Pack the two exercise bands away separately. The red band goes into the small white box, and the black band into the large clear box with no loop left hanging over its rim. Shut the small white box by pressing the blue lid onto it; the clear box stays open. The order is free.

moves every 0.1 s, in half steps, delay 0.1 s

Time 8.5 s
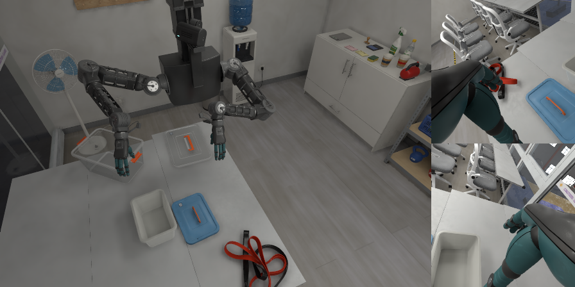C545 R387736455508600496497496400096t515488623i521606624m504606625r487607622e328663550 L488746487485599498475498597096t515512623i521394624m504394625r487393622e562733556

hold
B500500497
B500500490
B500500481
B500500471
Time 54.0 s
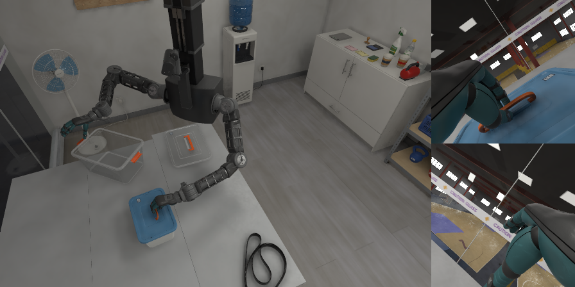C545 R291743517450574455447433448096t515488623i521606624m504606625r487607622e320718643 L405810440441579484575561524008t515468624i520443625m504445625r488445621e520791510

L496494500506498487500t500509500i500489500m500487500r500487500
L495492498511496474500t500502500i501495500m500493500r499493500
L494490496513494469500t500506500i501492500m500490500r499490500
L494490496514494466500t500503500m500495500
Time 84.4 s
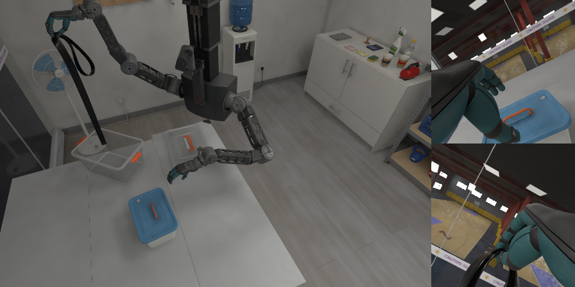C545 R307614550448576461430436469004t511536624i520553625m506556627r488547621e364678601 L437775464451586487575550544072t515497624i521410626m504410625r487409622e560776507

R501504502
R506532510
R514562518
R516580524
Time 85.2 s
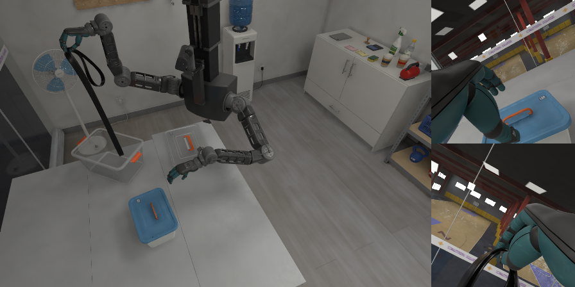C545 R311637555448576461429436470004t511536624i520553625m506556627r488547621e347701605 L437775464451586487575550544072t515497624i521410626m504410625r487409622e560776507

R504608505498504490500
R503610501496504491500
R502610499496504491500
R497608499498506490500
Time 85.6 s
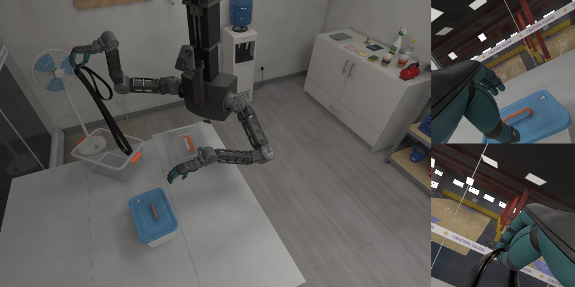C545 R312661556450577460426438474004t510536624i520553625m506556627r488547621e339719613 L437775464451586487575550544072t515497624i521410626m504410625r487409622e560776507

R495608498498506490500
R490608497499508492500e496564564
R488608496499508492500e500552571
R483606496499508492500e505548567
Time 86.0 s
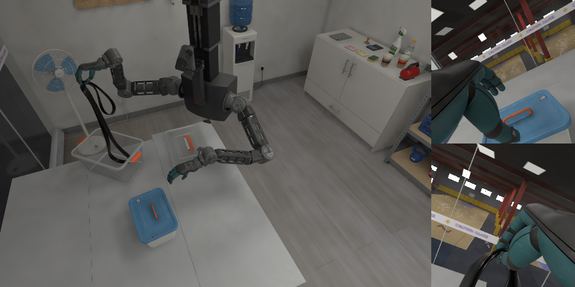C545 R311684556453579461421442479004t510536624i520552625m506556627r488547621e337735625 L437775464451586487575550544072t515497624i521410626m504410625r487409622e560776507

R482606492499508492500e508542563
R480608493499510492500
R481608495499510492500
R481606495499510492500
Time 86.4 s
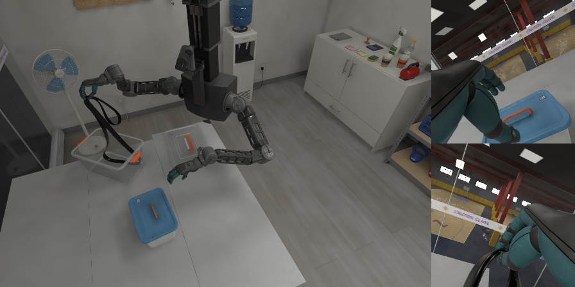C545 R307708554454581463417446484004t510536624i520552625m507556627r488547621e339744640 L437775464450586487575550544072t515497624i521410626m504410625r487409622e560777507

R480608493501510491500
R480610493501510491500
R482610492499508492500
R483608494499508492500
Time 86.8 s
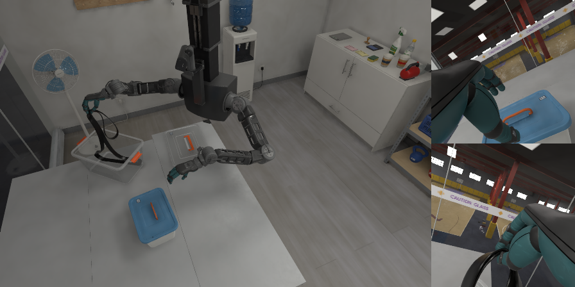C545 R303731553457583466413451491003t509535624i520552624m507556627r488547622e342751649 L437775464450586487575550544072t515497624i521410626m504410625r487409622e560777507

R483604494499510492500m498484492
R488568496
hold
Ri500481491
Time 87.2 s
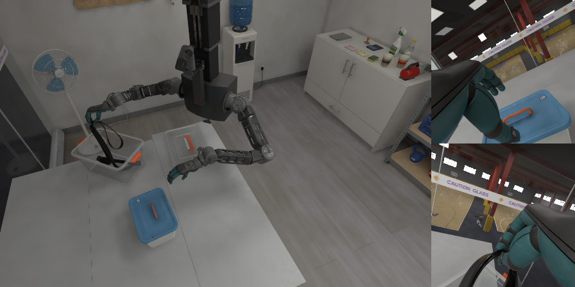C545 R301749552458585467411455495003t508535624i519552624m502555627r488546621e346761651 L437775464451586487575550544072t515497624i521410626m504410625r487409622e560777507

R500498500
hold
R500506500501500497500
R498538501501500493500t511539481
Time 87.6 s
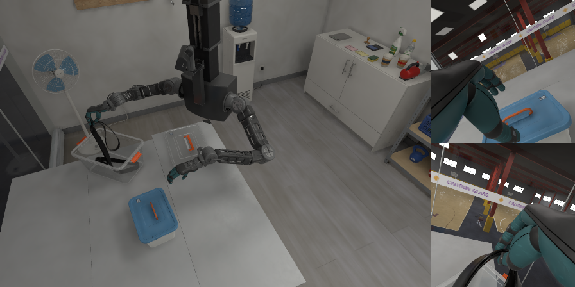C545 R301749552458585467411455495003t508535624i520552625m501555627r488545621e346761651 L437775464451586487575550544072t515497624i521410626m504410625r487409622e560777507

R496576501502502488500
R496596501501502487500e520534513
R496598501501502487500e521530515
R494596500503500486500e520530511
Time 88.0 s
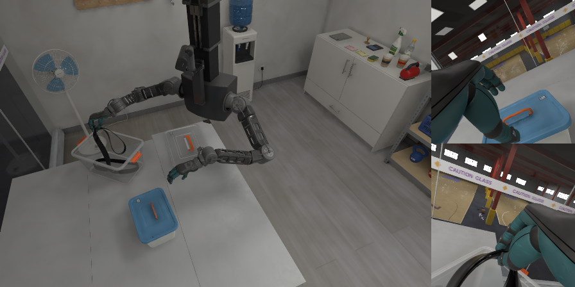C545 R300765552465588468408461495003t508535624i520551625m501555627r488545621e349766653 L437775464451586487575550544072t515497624i521410626m504410625r487409622e560777507

R496594500503500486500r500498499e518530508
R498592501502502488500e518528508
R500590500502502488500
R500588500502500488500r501497499
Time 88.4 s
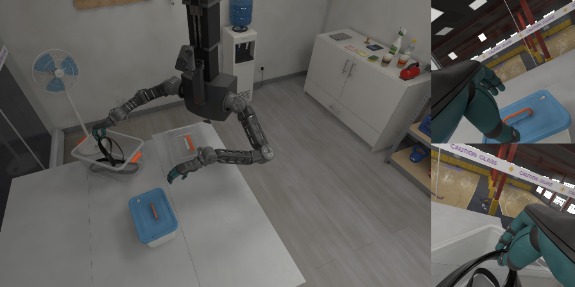C545 R300785552473591469405470495003t508535624i520551625m502554626r488545621e353772655 L437775464451586487575550544072t515497624i521410626m504410625r487409622e560777507

R500584500503500490500
R502584499503500490500e516522502
R502584499501502491500e515520500
R502584499501502491500
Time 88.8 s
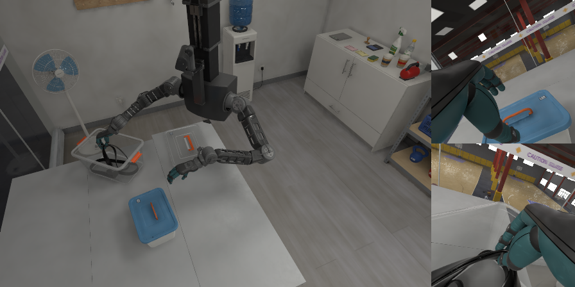C545 R300803552480593471403477495003t508534624i520551625m502554626r488544621e357778655 L437775464451586487575550544072t515497624i521410626m504410625r487409622e560776507

R502582499501500491500
R502572499501500493500
R502562499502500495500
R500546500
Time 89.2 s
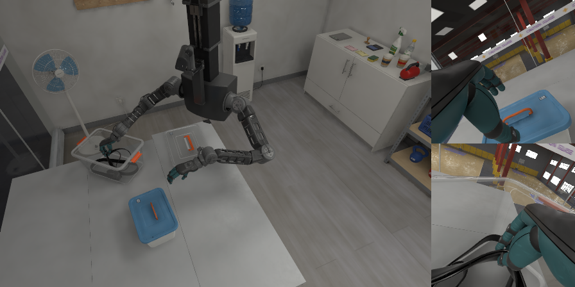C545 R300820552484595471402482495003t508534624i520551625m501554626r488544621e360783654 L437775464451586487575550544072t515497624i521410626m504410625r487409622e560776507

R500534500
R501520502
hold
hold
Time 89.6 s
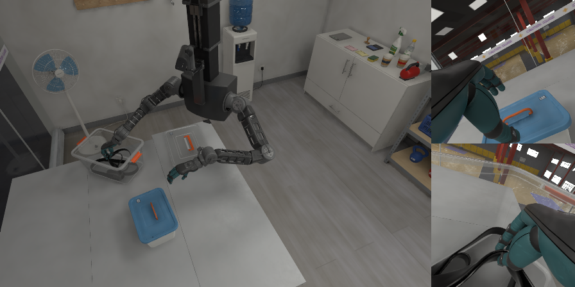C545 R301826552485595472402483495003t508534624i520551625m501554626r488544621e362785654 L437775464451586487575550544072t515497624i521410626m504410625r487409622e560776507

hold
hold
hold
R500498500t511538483i499483492m503487494r500500499
R499496498t510529489i500490495m503492496r499504500
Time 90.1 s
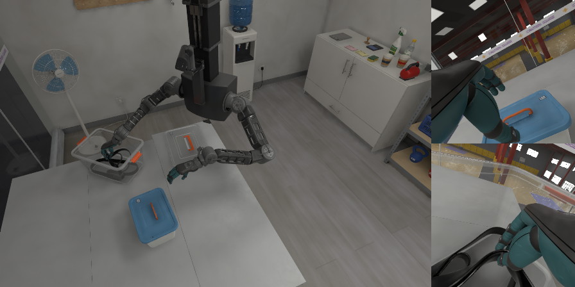C545 R301826552485595472402483495003t508534624i520551625m501554626r488544621e362785654 L437775464451586487575550544072t515497624i521410626m504410625r487409622e560776507

R499492498t507501499i500510500m502509499r498524504
R500492500t506501500i499508501m501505499r499514502
R500490500t507487500i500520501m501513499r501521501e493492503
R500490500t505493500i500511501m501506499r501506498
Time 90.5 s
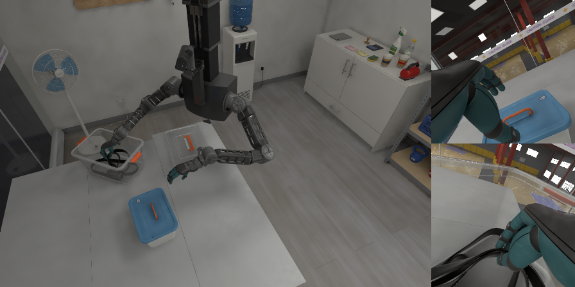C545 R300825551485595472402483495009t511535624i521557624m504560626r486560623e362785654 L437775464451586487575550544072t515497624i521410626m504410625r487409622e560776507

R500482500t503484499i500516500m501516499r501512499
R500476500t500497500i500502500m500504500r500503499
R498472501t499487500i500511500m499513500r500512500
R498468501t499495500i500504500m499504500r500506500
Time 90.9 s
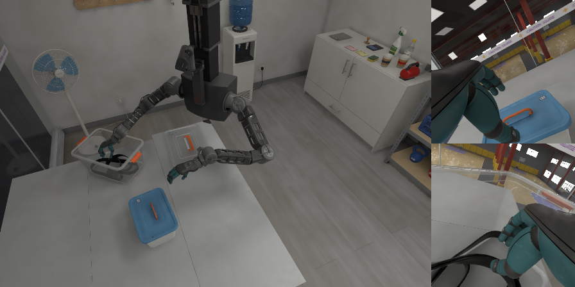C545 R301821551485595472402483495037t516521624i521573626m505573625r488571622e361784654 L437775464451586487575550544072t515497624i521410626m504410625r487409622e560777507

R500462500t499484500i500516500m500515500r500517500
R500454500t500497500i500503500m500503500r500504500
R500432500t500490500i500510500m500510500r500511500e481476501
R500410500t500496500i500504500m500504500r500504500e476468499
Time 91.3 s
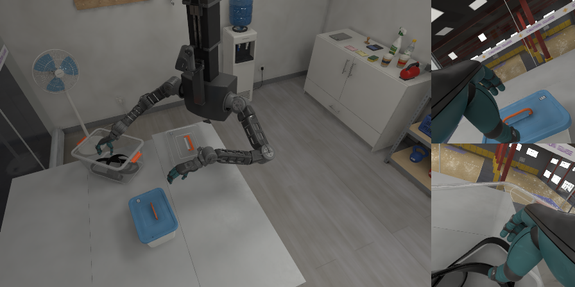C545 R300813552485595472402483495060t515510625i521585626m504584625r488585622e359781654 L437775464451586487575550544072t515497624i521410626m504410625r487409622e560777507

R497398499t500494500i500505500m500505500r500505500e474468493
R499400498t500498500e474468489
R500400500e475468486
R500400500i500502500r500499500e474468484
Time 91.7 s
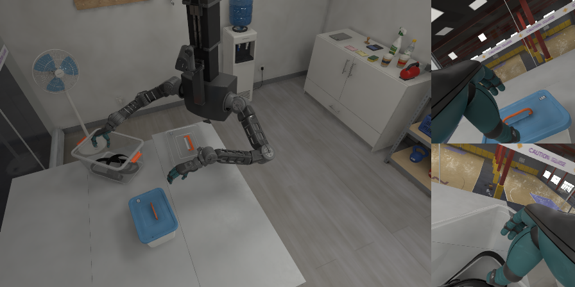C545 R301791551485595472402483495069t515505625i521589626m504589625r488589622e352773652 L437775464450586487575550544072t515497624i521410626m504410625r487409622e560776507

R498400501t500505500i500499500m500498500e473466481
R499406498t500501500m500499500e475466480
R499440498t500505500m500498500
R500480500t500498500m500501500
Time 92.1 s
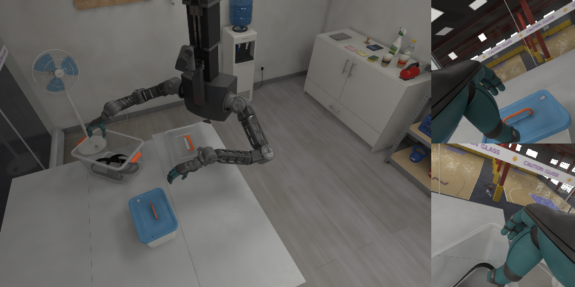C545 R300772552485595472402483495066t515507625i521589626m504588625r488588622e348768649 L437775464451586487575550544072t515497624i521410626m504410625r487409622e560777507

hold
Rm500501500
hold
hold
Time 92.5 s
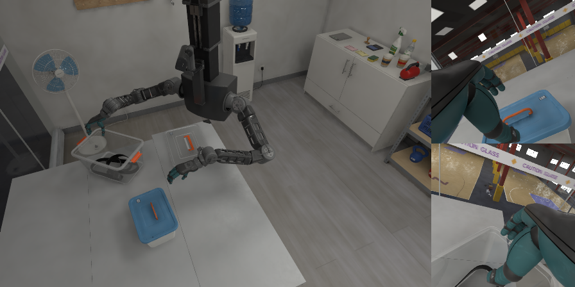C545 R300770552485595472402483494067t515506625i521588626m504588625r488588622e347767649 L437775464451586487575550544072t515497624i521410626m504410625r487409622e560777507

hold
hold
hold
hold
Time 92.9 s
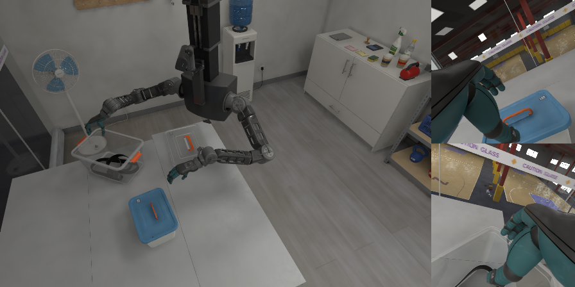C545 R300770552485595472402483494068t515505625i521588626m504588625r488588622e347767649 L437775464451586487575550544072t515497624i521410626m504410625r487409622e560777507

hold
hold
hold
hold
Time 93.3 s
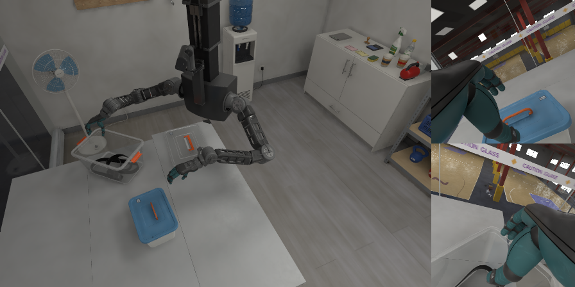C545 R300770552485595472402483494068t515505625i521588626m504588625r488588622e347767649 L437775464451586487575550544072t515497624i521410626m504410625r487409622e560777507

done
